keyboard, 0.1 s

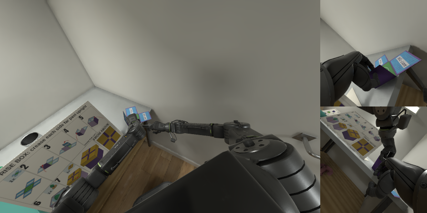R -62 663 352, -61 79 8, -78 -62 11, 11, tips 14 23 91, 14 56 92, 6 37 62, -8 34 55, -18 32 50. L -167 599 398, -14 93 35, 41 38 -83, 0, tips 15 -28 91, 16 -46 92, 6 -36 62, -8 -33 55, -18 -33 50. Base. Head -26 49. Camera 666, 0 75 66, 100 0 0

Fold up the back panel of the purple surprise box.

L> a1 f1 s3 i1 e2 thumb 0 -1 0
